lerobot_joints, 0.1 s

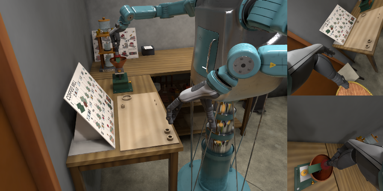R joints 65 72 -61 105 45 -86 80, 486 -475 283, 0 0 -100, 64 -77 0, 0, tips 15 38 124, 17 53 126, 7 44 68. L joints 117 111 -126 138 74 -49 0, 309 350 241, 0 0 -100, -86 50 0, 96, tips 15 12 123, 21 -106 124, 4 -106 125. Torso joints 390. Base. Camera 509 822 588, -12 -88 -46, -99 16 -5
{"right_j1.pos": 64.5, "right_j2.pos": 72.5, "right_j3.pos": -60.7, "right_j4.pos": 105.1, "right_j5.pos": 45.5, "right_j6.pos": -86.4, "right_j7.pos": 80.5, "right_grip.pos": 0, "right_thumb_x.pos": 14.9, "right_thumb_y.pos": 38.3, "right_thumb_z.pos": 124.2, "right_index_x.pos": 16.6, "right_index_y.pos": 53.1, "right_index_z.pos": 125.7, "right_middle_x.pos": 6.7, "right_middle_y.pos": 43.6, "right_middle_z.pos": 68.4, "left_j1.pos": 116.7, "left_j2.pos": 110.9, "left_j3.pos": -125.8, "left_j4.pos": 138.1, "left_j5.pos": 73.8, "left_j6.pos": -49.3, "left_j7.pos": -0.1, "left_grip.pos": 100, "left_thumb_x.pos": 15.1, "left_thumb_y.pos": 12.0, "left_thumb_z.pos": 123.1, "left_index_x.pos": 21.2, "left_index_y.pos": -105.6, "left_index_z.pos": 124.2, "left_middle_x.pos": 4.1, "left_middle_y.pos": -106.2, "left_middle_z.pos": 125.3, "t1.pos": 390.3, "forward.pos": 0.0, "left.pos": 0.0, "turn_left.pos": 0.0}

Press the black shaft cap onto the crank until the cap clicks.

{"right_j1.pos": 65.5, "right_j2.pos": 72.9, "right_j3.pos": -59.8, "right_j4.pos": 105.2, "right_j5.pos": 46.7, "right_j6.pos": -87.4, "right_j7.pos": 78.8, "right_grip.pos": 25, "right_thumb_x.pos": 14.9, "right_thumb_y.pos": 19.0, "right_thumb_z.pos": 124.3, "right_index_x.pos": 15.0, "right_index_y.pos": 74.6, "right_index_z.pos": 125.9, "right_middle_x.pos": 6.2, "right_middle_y.pos": 43.7, "right_middle_z.pos": 73.2, "left_j1.pos": 116.7, "left_j2.pos": 111.1, "left_j3.pos": -125.8, "left_j4.pos": 138.1, "left_j5.pos": 73.9, "left_j6.pos": -49.4, "left_j7.pos": -0.2, "left_grip.pos": 100, "left_thumb_x.pos": 15.1, "left_thumb_y.pos": 12.0, "left_thumb_z.pos": 123.1, "left_index_x.pos": 21.2, "left_index_y.pos": -105.6, "left_index_z.pos": 124.2, "left_middle_x.pos": 4.1, "left_middle_y.pos": -106.2, "left_middle_z.pos": 125.3, "t1.pos": 390.4, "forward.pos": 0.0, "left.pos": 0.0, "turn_left.pos": 0.0}
